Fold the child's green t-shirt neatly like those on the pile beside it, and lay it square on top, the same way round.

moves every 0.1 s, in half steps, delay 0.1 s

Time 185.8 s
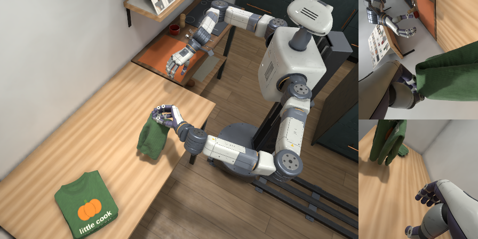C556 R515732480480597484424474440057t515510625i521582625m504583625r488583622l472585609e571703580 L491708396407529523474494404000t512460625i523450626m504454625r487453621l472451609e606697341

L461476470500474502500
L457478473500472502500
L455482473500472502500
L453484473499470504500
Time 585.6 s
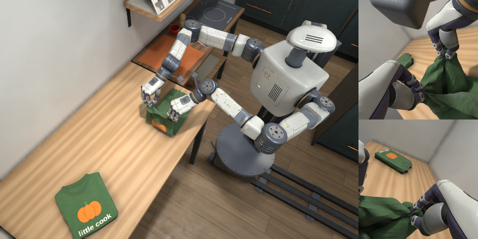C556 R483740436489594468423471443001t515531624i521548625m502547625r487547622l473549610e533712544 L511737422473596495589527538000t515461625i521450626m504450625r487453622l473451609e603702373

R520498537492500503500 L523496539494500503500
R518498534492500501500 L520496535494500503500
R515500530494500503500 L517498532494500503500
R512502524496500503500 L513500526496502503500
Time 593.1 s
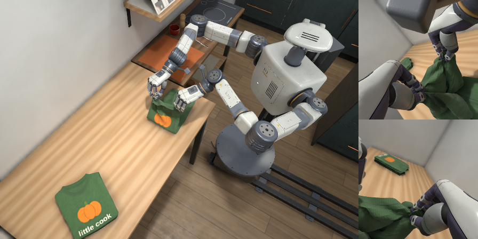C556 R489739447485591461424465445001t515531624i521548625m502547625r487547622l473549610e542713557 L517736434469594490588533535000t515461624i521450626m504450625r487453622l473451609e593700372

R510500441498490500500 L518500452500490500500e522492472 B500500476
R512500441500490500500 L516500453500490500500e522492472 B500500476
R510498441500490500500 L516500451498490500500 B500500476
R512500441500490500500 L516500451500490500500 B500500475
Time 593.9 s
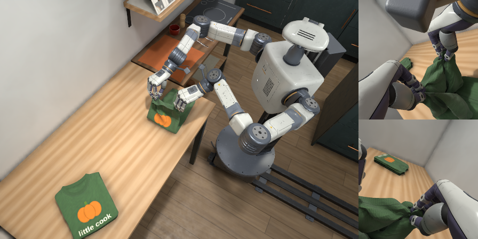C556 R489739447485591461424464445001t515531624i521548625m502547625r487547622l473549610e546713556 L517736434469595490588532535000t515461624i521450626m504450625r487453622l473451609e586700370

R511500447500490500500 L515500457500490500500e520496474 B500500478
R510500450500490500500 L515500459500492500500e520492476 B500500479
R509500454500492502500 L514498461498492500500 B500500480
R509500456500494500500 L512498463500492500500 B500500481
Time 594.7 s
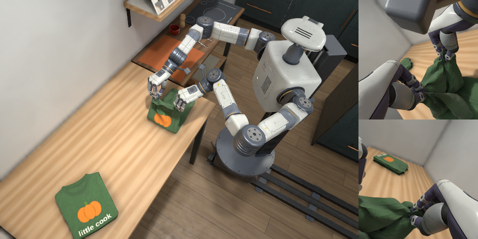C556 R489739447485591461424464446001t515531624i521548625m502547625r487547622l473549610e551713554 L517736434469595490588533535000t515461624i521450626m504450625r487453622l473451609e580700368

R504500473 L507500479 B500500489
R504500477500496500500 L505500481500496500500 B500500491
R503500483500496500500 L505500483 B500500493
R504500485 L504500489500498500500 B500500494
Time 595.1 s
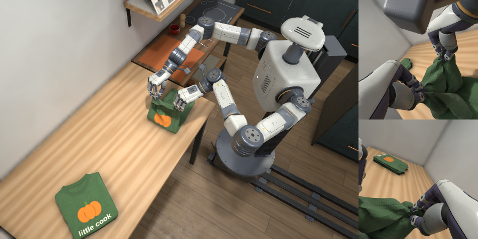C556 R489739447485591461424464446001t515531624i521548625m502547625r487547622l473549610e552713553 L517736434469595490588533535000t515461624i521450626m504450625r487453622l473451609e579701367

R503500491 L503500493 B500500496
R501500496
hold
hold
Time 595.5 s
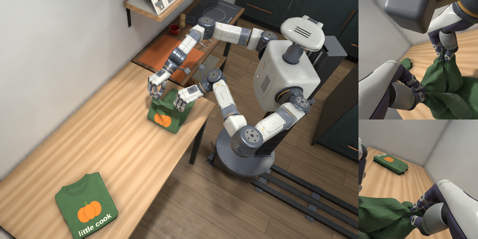C556 R489739447485591461424464446001t515531624i521548625m502547625r487547622l473549610e552713553 L517736434469595490588533534000t515461624i521450626m504450625r487453622l473451609e579701367

hold
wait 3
R503500508 L505500507
R509498517498500502500 L511500516498500502500
R512498524496500503500 L516498526496500503500
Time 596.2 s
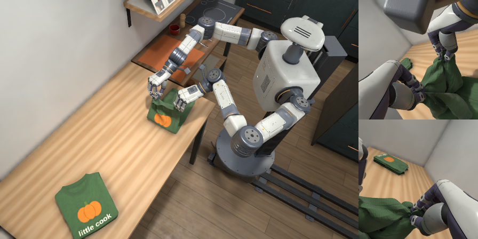C556 R489739447485591461424464446001t515531624i521548625m502547625r487547622l473549610e553713553 L517736434469595490588533534000t515461624i521450626m504450625r487453622l473451609e578701367

R513498528494500503500 L519498529496502503500
R513500532 L519500531496502503500
R515502532496500503500 L522502533494500503500
R516504534494500503500 L522506535494500503500
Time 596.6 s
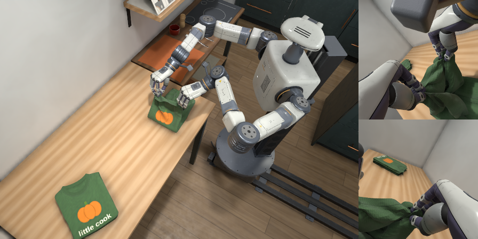C556 R492739453483590459424461447001t515531624i521548625m502547625r487547622l473549610e555714560 L521736440467594488588535533000t515461624i521450626m504450625r487453622l473451609e576700372

R516508536494502503500 L522508537495502505500e481492534
R516512536494502503500 L522514537e484480537
R518516534494500503500 L522516535496500503500e485472541
R517520532494500503500 L522522535494500503500e485470541
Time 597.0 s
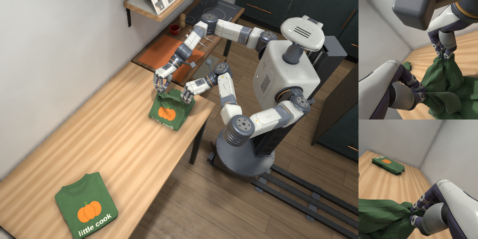C556 R495740460480588456425458449001t515531624i521548625m502547625r487547622l473549610e558717568 L525737447464592485587539531000t515461624i521450626m504450625r487453622l473451609e572698379

R515524532494500503500 L520524535494502503500e486470549
R515524528495500505500 L517526532494502503500e488472547
R513524526494500503500 L517526528496500503500e490472546
R512524524496500503500 L514526524496500503500e493468544
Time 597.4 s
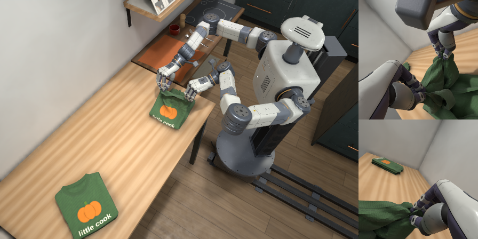C556 R498745466478585452426453451001t515531624i521548625m502547625r487547622l473549610e563722576 L529742454462591482586542529000t515461624i521450626m504450625r487453622l473451609e569692388

R510522523496500503500 L512524522496502503500e495474543
R509520519496500503500 L512520520496502503500e494488536
R509516515 L511516516498500502500e492500528
R505510507 L506510509
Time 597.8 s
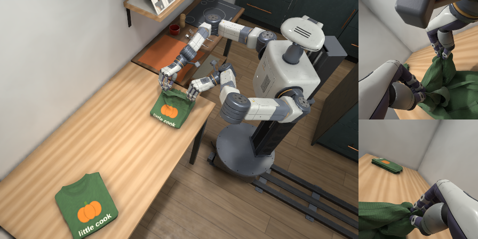C556 R501750471476583450427450453001t515532624i521548625m502547625r487547622l473549610e567726581 L532747459459589480585545527000t515461624i521450626m504450625r487453622l473451609e567688398

hold
hold
hold
hold
R503504506498502502500 L503506506498500500500
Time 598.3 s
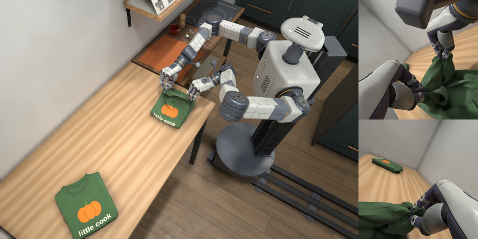C556 R501750472476583450427450453001t515532624i521548625m502547625r487547622l473549610e568727581 L533748460459589480585545527000t515461624i521450626m504450625r487453622l473451609e567688399

R504510512 L506512509498500502500
R507516517496500503500 L509516515496500503500
R507516519496500503500 L511518516496502503500
R510520521496500503500 L513522520496502503500
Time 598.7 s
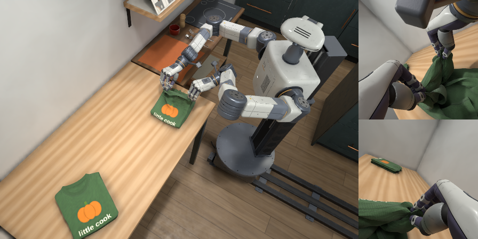C556 R502753475474582448428448454001t515532624i521548625m502547625r487547622l473549610e571730584 L534751462458588478584547526000t515461624i521450626m504450625r487453622l473451609e565690403

R510520521496500503500 L513524520497500505500
R510524521494500503500 L514526522497500505500e493498546
R510526523494500503500 L514528522496500503500e496488551
R510526523494502503500 L513528520496500503500e496498547
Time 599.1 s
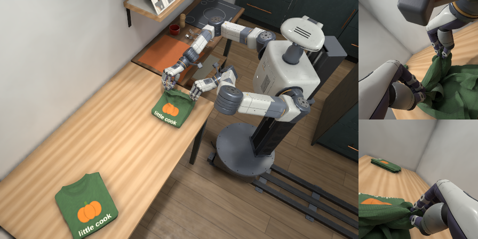C556 R504758479472579445429445456001t515532624i521548625m502547625r487547622l473549610e575734588 L537757466455586476583550525000t515461624i521450626m504450625r487453622l473451609e564690412

R510526521497502505500 L513530520496502503500e494514539
R509528517497500505500 L511530516496502503500e490538526
R509528515496500503500e526536510 L511528516496500503500e489550520
R507526515496500503500e528538508 L511528514496500503500
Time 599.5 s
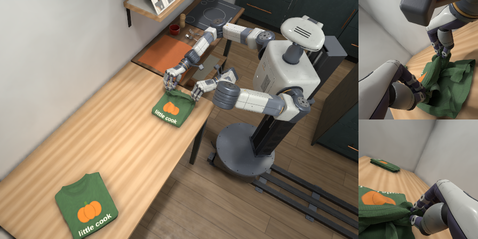C556 R506763482470577444430442458001t515532624i521548625m502547625r487547622l473549610e580740591 L539762470453585474582552523000t515461624i521449626m504450625r487453622l473451609e562697418

R507524515496500503500e525534506 L508526513497502505500
R504520513496500503500e521526505 L506520511e500508526
R504518510 L508518509498500502500e500504524
R501510504498502500500 L505510503
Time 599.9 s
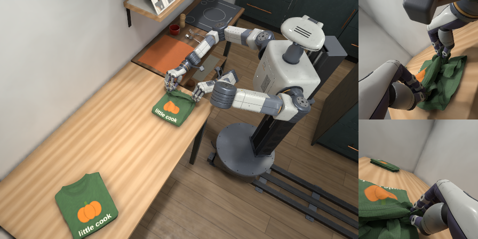C556 R507767485469575442431440459001t515532624i521548625m502547625r487547622l473549610e584745591 L541767472451583473581554521000t515461624i521449626m504450625r487453622l473451609e561700422

L502504502
hold
R500500500 L500500500
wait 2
R500500500506500497500 L500500500501500496500
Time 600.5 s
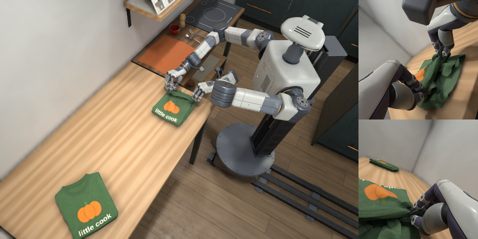C556 R507768485468575442431440460001t515532624i521548625m502547625r487547622l473549610e585747591 L541768472451583473581555521000t515461624i521449626m504450625r487453622l473451609e561700424

R500500500509502494500 L500500500505500491500e499508480
R500498500513504492500 L500498500508502488500e496516466
R500500502515504491500 L500498500510502486500
R500496502517504491500 L498498500510500484500e502494473
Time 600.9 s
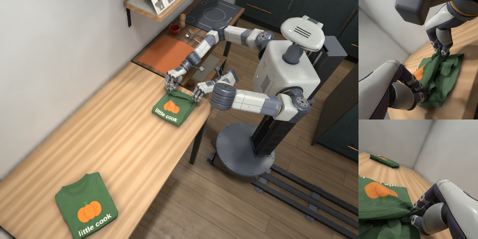C556 R507768485471580447428446457001t515532624i521548625m502547625r487547622l473549610e583742591 L541767473456587476584549523000t515461624i521449626m504450625r487453622l473451609e561702418

R502500502518506489500 L500500502510500484500
R502498500518506487500 L500498502511502484500
R500498500520506487500 L500498502513502482500
R500498500522506486500 L498500500513502480500
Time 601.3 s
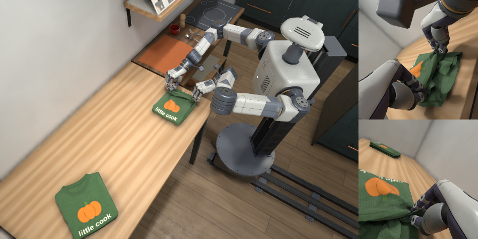C556 R508768486475587457423456455001t515532624i521548625m502547625r487547622l473549610e579739590 L542768473465592482589538525000t515460624i521449626m504450625r487453622l473451609e561701414

R500498500522508484500 L498500500512502478500
R500498502522508484500 L498500500512502478500
R500500502524508484500 L500500502513500480500
R500500500524506486500 L500500502513500480500e505502467
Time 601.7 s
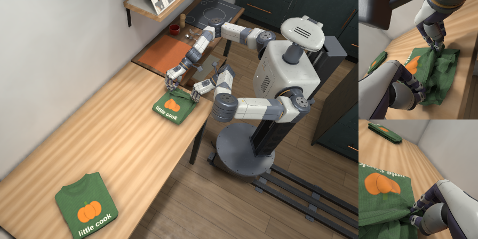C556 R508768487483594472416471453001t515532624i521548625m502547625r487547622l473549610e574734586 L542768474480598491594522526000t515460624i521449626m504450625r487453622l473451609e562702406

R500498500522506486500 L498500500515502479500
R498500500522506486500 L498500500513502480500
R500500500522506486500 L500500500513502480500
R500500500520506487500 L498500502511502482500
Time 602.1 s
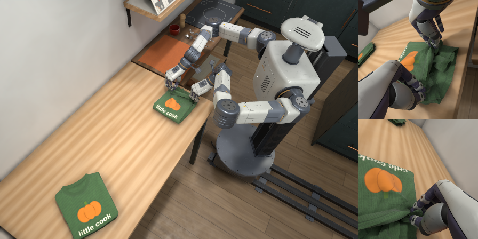C556 R509768487493599488412488454001t515532624i521548625m502547625r487547622l473549610e568730581 L542768474494600500596505527000t515460624i521449626m504450625r487453622l473451609e563703400

R500500500518506487500 L498502502511500482500
R498502500516506489500 L500502502510500484500
R500502500516506489500 L500500500510500486500e504522477
R500500502515504491500 L500500500508502488500
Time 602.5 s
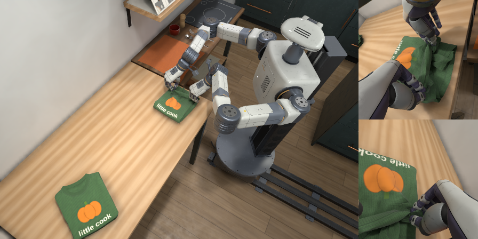C556 R509768488502600501410502457001t515532624i521548625m502547625r487547622l473549610e563727575 L542768475507599508596491526000t515460624i521449626m504450625r487453622l473451609e564706395

R500498500511502492500 L500502500506502489500
hold
L500500500502500498500
L500500500
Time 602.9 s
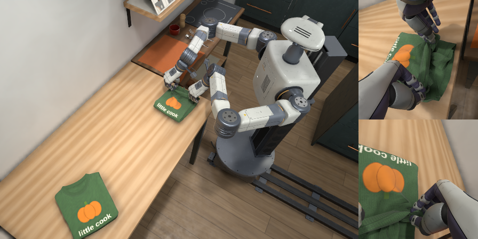C556 R509768488507599509409510459001t515532624i521548625m502547625r487547622l473549610e561725571 L543768475514598512595483525000t515460624i521450626m504449625r487453622l473451609e564709392

R500500500
hold
R500500500502502500500
hold
R500500500500500500500
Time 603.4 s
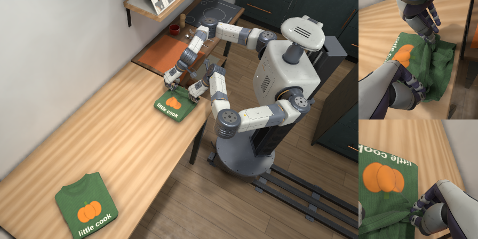C556 R510768488507599509409510460001t515532624i521548625m502547625r487547622l473549610e560725571 L543768475514598513595483525000t515460624i521450626m504450625r487453622l473451609e565709392

hold
hold
hold
hold
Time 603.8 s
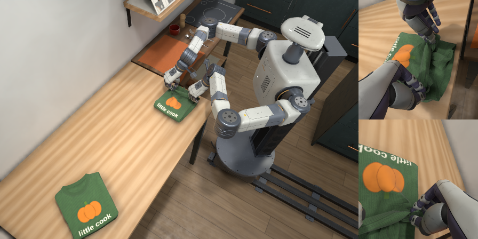C556 R510768488507599509409510460001t515532624i521548625m502547625r487547622l473549610e561725571 L543768475514598513595483525000t515460624i521450626m504449625r487453622l473451609e565709392

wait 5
R502500502t503529489 L502500502t504471486
R505502503t502522493i499491496m502497498r499505501l498505501 L507502503t503479490i499510495m500502498r500494501l498495501
R505502505t500504498i500512502m501513500r499516501l497515502 L507502505t501501498i500493500m500489500r499484501l497485502
R507502505t500487500i500526501m499528501r499529501l499528500 L507502505t500521500i500478500m500477501r500474500l499473500
R507500505t499481501i500525501m501526500r501521499l501525499 L507500503t500526501i500476499m500481500r500476499
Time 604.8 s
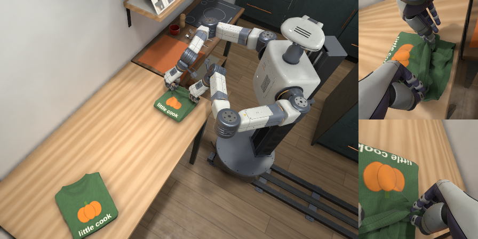C556 R510768489507599509409510460005t515534623i522553626m503555625r486557623l470559611e561725572 L544768476514598513595483525000t515459623i521445626m504443625r486443623l470441611e564709393

R507500505t500482501i499517499m502516499r502510499l502515498 L507500503t500523501m500486500r501485499l502487499
R507500505t500493500i499509499m502507499r501507499l502506499 L507500503t500510500i500491499m500492500r501493499l502493499
R507502505l501502499 L507500505t500502500i500497500
R507502505 L507500505
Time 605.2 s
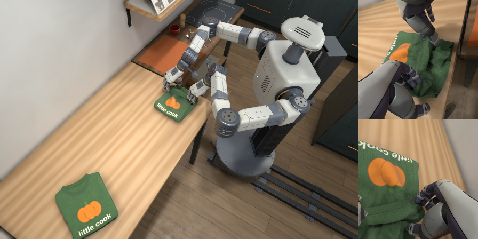C556 R512768490507599509409510460045t515515624i521575625m504577625r488574622l472579610e562725573 L545769476515598513595483525045t515484624i521424625m504425625r487423622l472422610e564709393

R507502505 L507502505r500499500
R505500505 L507502503
R505500505 L505500503
R507500505 L505500505
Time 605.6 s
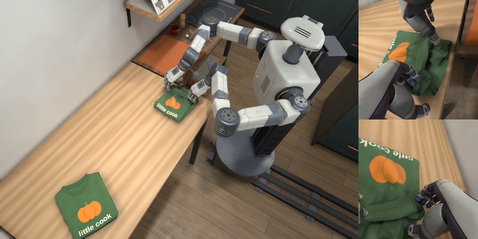C556 R513769491507599509409510460047t515516624i521578625m504578625r487579622l472580609e563725574 L546769477514598513595483525047t515484624i521422625m504422625r488422621l473420609e564710394

R507502505 L507500505
R507502505 L507502505
R507500505 L507500503
R507500505 L507500503
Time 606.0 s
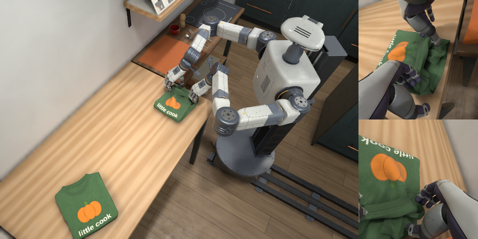C556 R515769492507599509409510460047t515516624i521578625m504578625r487579622l472580609e563725576 L548769478514598513595483525047t515484624i521422625m504422625r488422621l473420609e563710395

R507500505 L507500503
hold
hold
hold
